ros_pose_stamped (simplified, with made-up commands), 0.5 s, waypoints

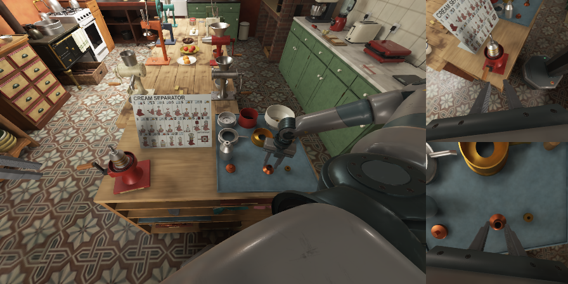R 333 -516 897, 0 0 -100, -77 -64 0, 42. L 649 315 1132, 4 -50 -87, -100 -8 0, 36. Base. Head -32 50. Camera 120 -41 1602, 54 -33 -77, -53 -85 0
right_pose: {position: {x: 0.3326, y: -0.5159, z: 0.8972}, orientation: {x: 0.905, y: -0.425, z: -0.002, w: 0.000}}
right_gripper: {position: 0.0420}
left_pose: {position: {x: 0.6486, y: 0.3148, z: 1.1319}, orientation: {x: 0.711, y: -0.654, z: 0.191, w: 0.176}}
left_gripper: {position: 0.0357}
base: {forward: 0.0000, left: 0.0000, turn_left: 0.000}
head: {pan: -0.554, tilt: 0.881}

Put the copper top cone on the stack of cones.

right_pose: {position: {x: 0.3317, y: -0.5173, z: 0.8755}, orientation: {x: 0.905, y: -0.425, z: -0.002, w: 0.001}}
left_pose: {position: {x: 0.6488, y: 0.3148, z: 1.1318}, orientation: {x: 0.711, y: -0.653, z: 0.191, w: 0.177}}
head: {pan: -0.553, tilt: 0.880}
